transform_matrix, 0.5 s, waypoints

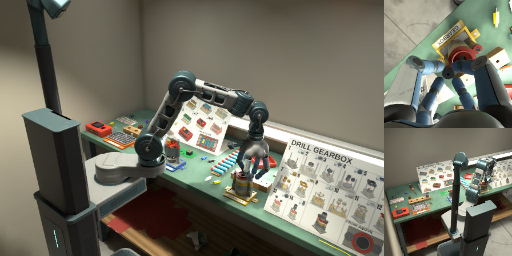R 369 -475 121, 0 0 -100, 100 8 0, 30, tips 0 -24 157, 24 0 157, 0 25 158, -24 0 157. Base. Camera -611 -928 791, 72 56 -41, 62 -79 1
matrix: -0.084 0.996 0.005 0.369 0.996 0.084 0.000 -0.475 0.000 0.005 -1.000 0.121; gripper: 0.030; thumb: 0.000 -0.024 0.157; index: 0.024 0.000 0.157; middle: 0.000 0.025 0.158; ring: -0.024 0.000 0.157
base: 0.000 0.000 0.000

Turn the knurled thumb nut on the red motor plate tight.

matrix: -0.936 0.353 0.001 0.368 0.353 0.936 0.005 -0.476 0.001 0.005 -1.000 0.120; gripper: 0.020; thumb: 0.000 -0.020 0.157; index: 0.019 0.000 0.157; middle: 0.000 0.020 0.158; ring: -0.019 0.000 0.157
